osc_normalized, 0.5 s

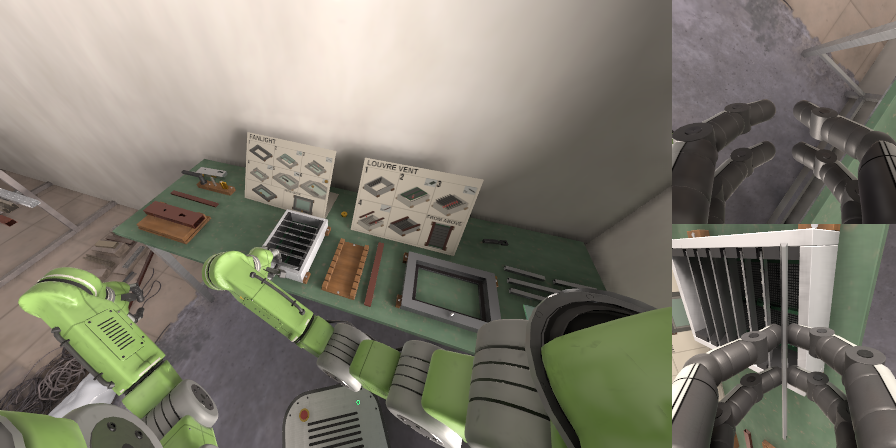R 523 121 117, 55 -21 -81, -71 39 -59, 0, tips 19 -6 146, 18 8 146, -18 7 146, -18 -7 146. L 439 502 129, 30 25 -92, 94 11 34, 13, tips 18 14 147, 18 -14 147, -18 -14 146, -18 15 146. Base. Camera 110 -11 748, 64 -12 -76, -18 -98 0

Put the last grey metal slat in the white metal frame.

[0.010, 0.004, -0.036, 0.000, 0.000, 0.000, 1.00, 0.000, 0.000, 0.000, 0.000, 0.000, 0.000, 0.000, 0.000, 0.000, 0.000, 0.000, 0.000, 0.000, 0.000, 0.000, 0.000, 0.000, 0.000, 0.81, 0.000, 0.000, 0.000, 0.000, 0.000, 0.000, 0.000, 0.000, 0.000, 0.000, 0.000, 0.000, 0.000, 0.000, 0.000]
